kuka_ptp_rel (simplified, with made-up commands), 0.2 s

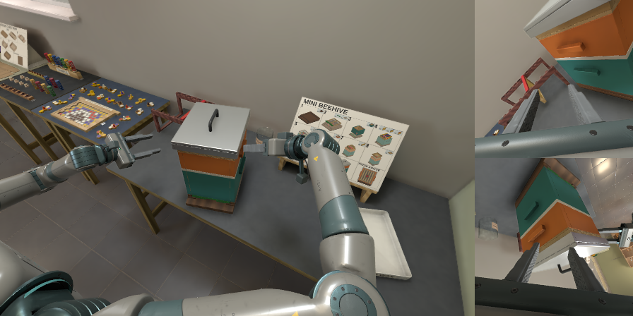R joints 108 67 -102 89 -42 58 -26, 676 -345 381, 35 73 -59, -68 63 38, 60. L joints 45 31 -49 134 11 -84 17, 653 89 271, 88 -27 -38, -44 -74 -50, 60. Torso joints 738. Base. Camera 128 -499 902, 66 26 -71, 38 -92 1

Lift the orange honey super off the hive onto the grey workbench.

R: PTP_REL {A1 0.18, A2 1.08, A3 -1.90, A4 2.96, A5 -3.44, A6 -6.91, A7 9.02}
L: PTP_REL {A1 1.16, A2 -1.71, A3 -4.46, A4 -1.20, A5 -6.29, A6 -0.86, A7 -4.07}
